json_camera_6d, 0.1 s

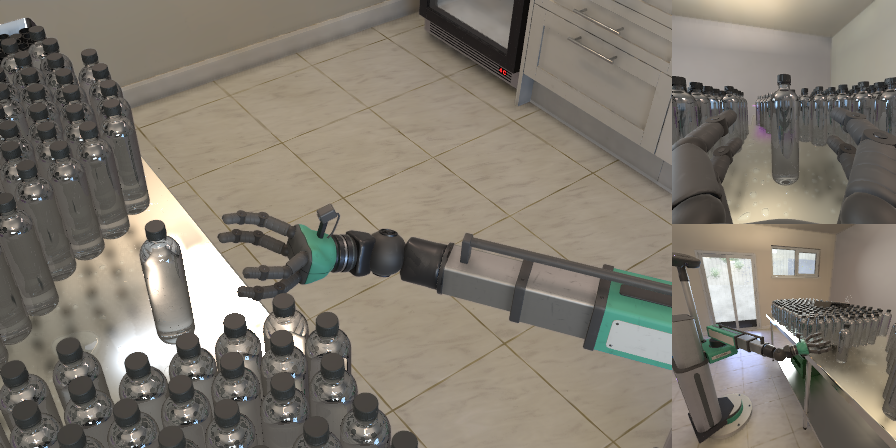R -144 45 1244, -91 0 -42, -33 -63 71, 105, tips 18 -61 147, 18 61 147, -18 60 147, -18 -60 147. Camera 984, -1 -75 -66
{"arm": {"position": [-0.144, 0.045, 1.244], "rotation": [0.267, -0.780, -0.566, -0.326, -0.626, 0.708], "gripper": 0.105, "thumb": [0.018, -0.061, 0.147], "index": [0.018, 0.061, 0.147], "middle": [-0.018, 0.060, 0.147], "ring": [-0.018, -0.060, 0.147]}}

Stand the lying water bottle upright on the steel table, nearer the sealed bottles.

{"done": true}
